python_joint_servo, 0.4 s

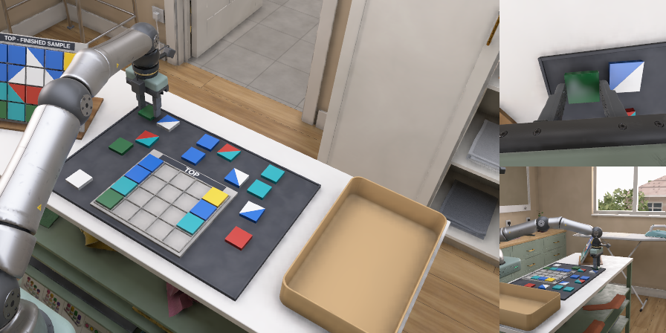R joints -22 67 -11 39 10 75 17, 724 234 897, 1 0 -100, -4 -100 0, 45. Torso joints 508. Base. Camera -135 -557 1818, 63 33 -70, 53 -85 7
arm.servo_j([-0.391, 1.162, -0.193, 0.674, 0.183, 1.310, 0.304])
arm.gripper.move(0.045)
torso.move(0.508)
base.move(0.000, 0.000, 0.000)

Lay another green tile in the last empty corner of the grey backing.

arm.servo_j([-0.394, 0.892, -0.222, 1.157, 0.193, 1.107, 0.204])
arm.gripper.move(0.039)
